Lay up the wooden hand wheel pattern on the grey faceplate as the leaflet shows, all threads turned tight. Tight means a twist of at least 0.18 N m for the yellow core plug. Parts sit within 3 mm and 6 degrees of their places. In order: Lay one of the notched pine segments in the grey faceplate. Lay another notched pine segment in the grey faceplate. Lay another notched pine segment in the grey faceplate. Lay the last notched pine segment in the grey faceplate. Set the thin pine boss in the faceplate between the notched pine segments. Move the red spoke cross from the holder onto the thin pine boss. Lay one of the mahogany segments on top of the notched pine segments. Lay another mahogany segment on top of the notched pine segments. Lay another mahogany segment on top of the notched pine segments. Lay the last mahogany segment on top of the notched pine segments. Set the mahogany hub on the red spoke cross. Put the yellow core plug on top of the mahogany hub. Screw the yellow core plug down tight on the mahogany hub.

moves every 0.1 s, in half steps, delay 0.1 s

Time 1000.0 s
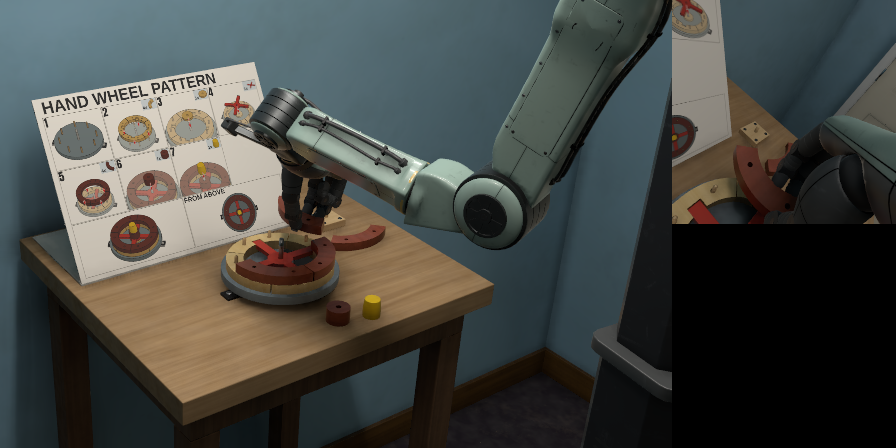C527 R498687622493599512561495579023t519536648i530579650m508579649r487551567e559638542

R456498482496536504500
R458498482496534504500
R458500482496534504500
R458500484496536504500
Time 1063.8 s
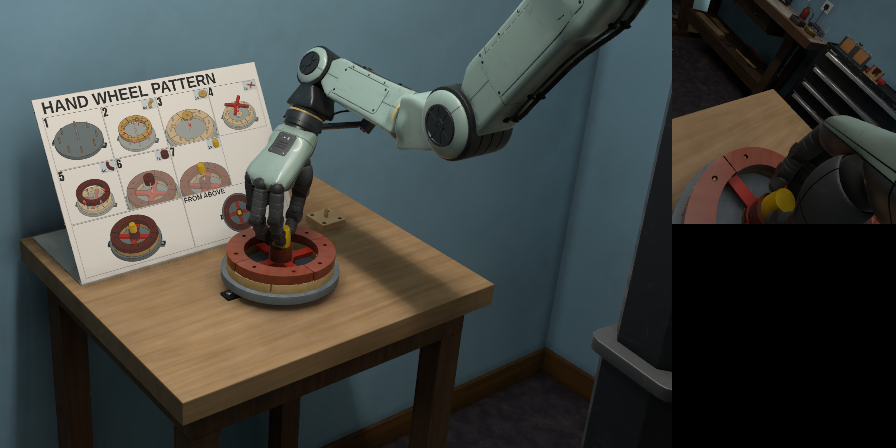C527 R491692617501600500435500424018t519536648i531573650m508574649r486549573e554626573

R500502500500586502500r500501497
R500500500500582502500
R500500500502576500500t503531489r500501497
R500500500502574500500
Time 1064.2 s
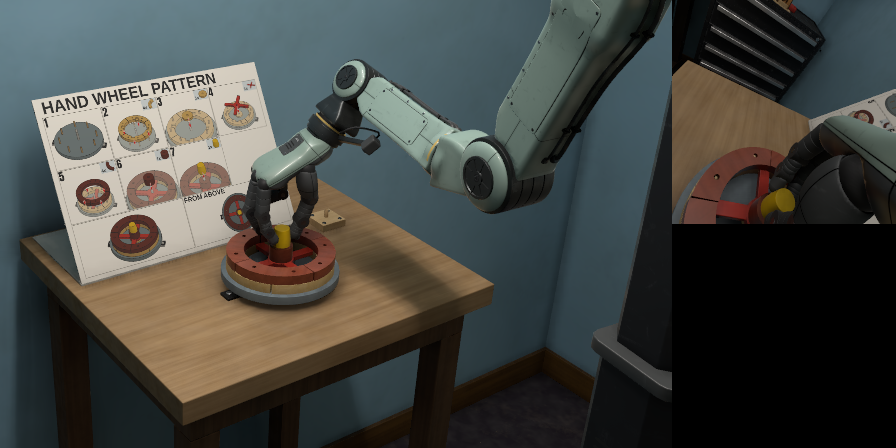C527 R491692617500600499402500479018t519536648i531573650m509574649r486550570e566636557

R500500498502568500500
R500500500502562500500r500501499
R500500500502560500500
R502500500502558500500
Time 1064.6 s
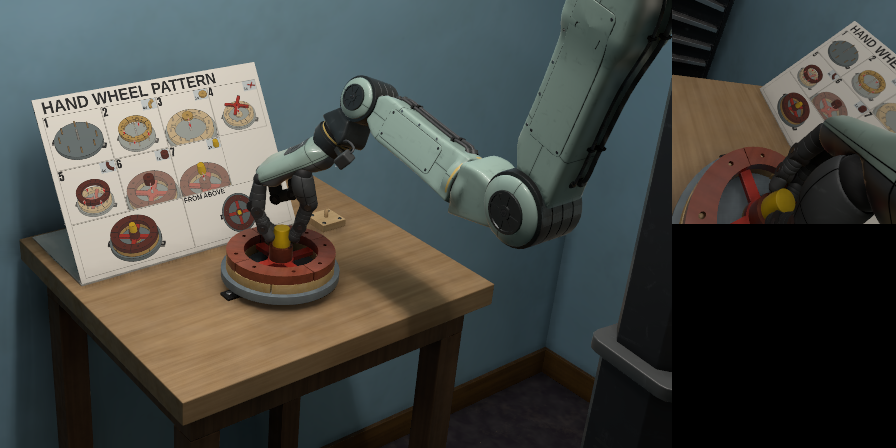C527 R491692617500600499405500531018t518536648i530573650m509574650r486551568e572641544

R500500500502556500500
R500500500500556500500
R502500500500556500500
R502500500500554498500
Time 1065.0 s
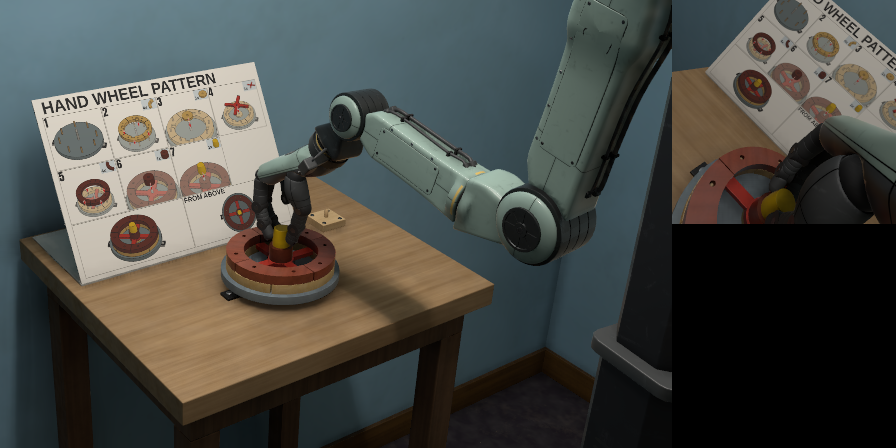C527 R491692617499600500427500569018t518536648i530573650m509574650r486551567e575642537

R500500500500554498500
R502500500500556500500
R502500500500558500500
R502500500500560498500
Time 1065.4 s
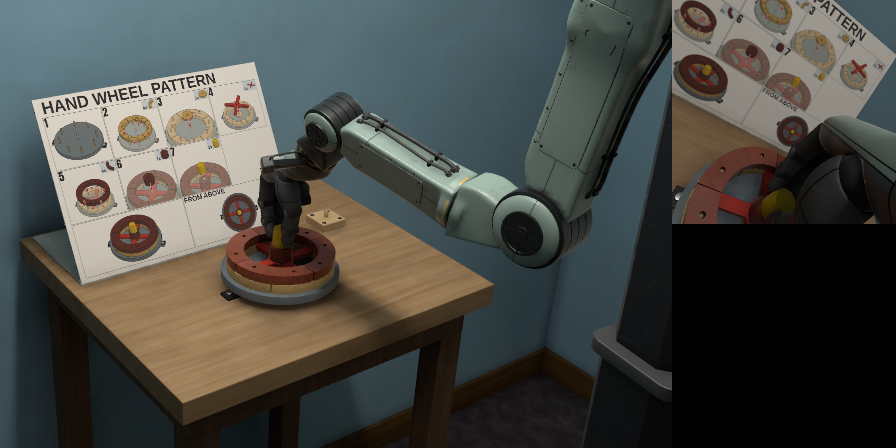C527 R491692617499600500462500593018t518536648i531573650m509574650r486551567e573642536

R502500500500562498500
R502500500500566498500
R502500500498572500500
R502502500498578500500
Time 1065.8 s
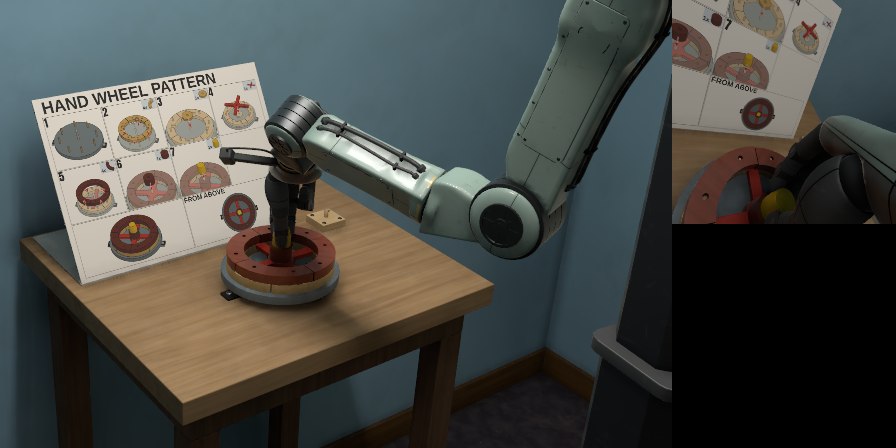C527 R491692617500600500510500599018t519536648i531573650m509574650r486551567e565640539

R502502500500582498500
R500500500500580498500t504525492i498486495m499488495
R502500500498570498500t501510497i499495498m499495498
R502500500498558500500t500499500i500501500m501500500
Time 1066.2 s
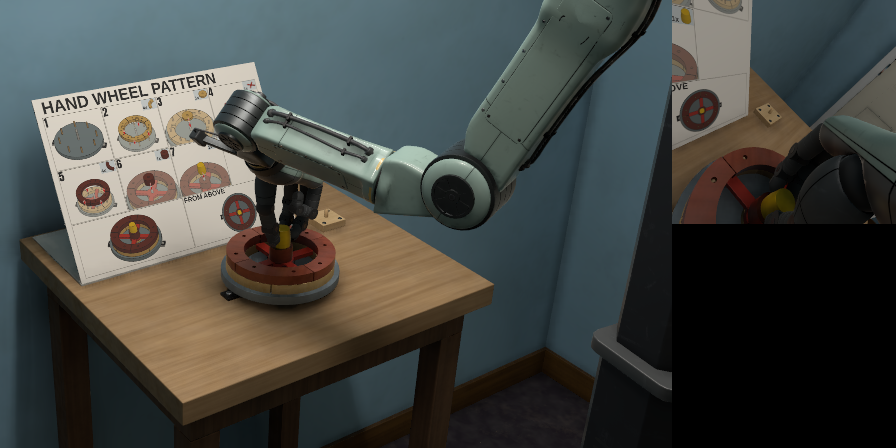C527 R491692617500600501566500575019t519536649i531573650m509574650r486551567e549634547

R502500500498534500500m500501500
R500500498498508500500i500501500
R500500500500478500500t500500499i500501500m500501500
R500500500500452500500t500498500i499503500m500503500
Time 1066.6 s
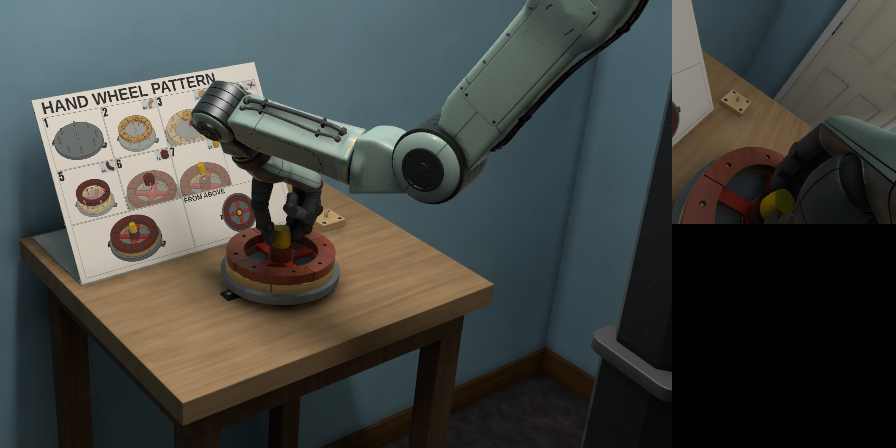C527 R491692617500600500584500555023t518533649i531575650m509575650r486551567e542629552

R500500500500432500500t500495500i499508500m500507500r500499503
R500500500500420500500t501496500i499508499r500498507
R500500500502418500500t501499500i500504500r500497508
R500498500502422502500m500501500r500498508
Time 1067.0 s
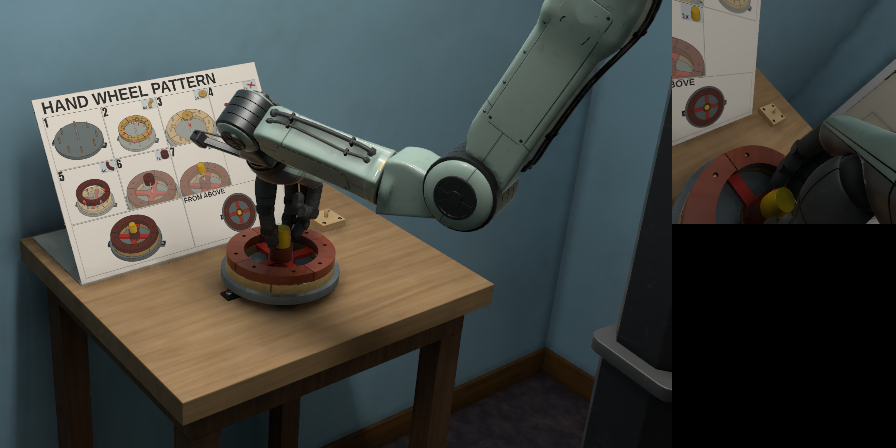C527 R491692616501600499549501587033t519529649i530582650m509581650r486550570e553636545

R498498500500424502500i501499500
R498500500500428502500t500501500r500500503
R500500502502436502500r500500502
R500498502502440504500
